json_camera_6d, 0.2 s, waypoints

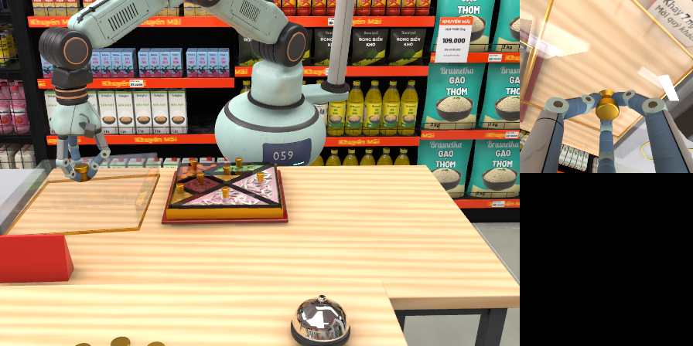R -361 -2 1149, 0 92 40, -100 3 -6, 14, tips 0 -15 144, 14 8 145, -12 7 145. Base. Camera 1414, 0 -92 -40
{"arm": {"position": [-0.361, -0.002, 1.149], "rotation": [0.063, 0.401, -0.914, -0.998, 0.025, -0.058], "gripper": 0.014, "thumb": [0.000, -0.015, 0.144], "index": [0.014, 0.008, 0.145], "middle": [-0.012, 0.007, 0.145]}, "base": [0.000, 0.000, 0.000]}

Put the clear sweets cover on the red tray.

{"arm": {"position": [-0.355, -0.037, 1.137], "rotation": [0.063, 0.401, -0.914, -0.998, 0.026, -0.057], "gripper": 0.000, "thumb": [0.000, 0.003, 0.134], "index": [-0.008, -0.005, 0.129], "middle": [0.012, -0.008, 0.126]}, "base": [0.000, 0.000, 0.000]}
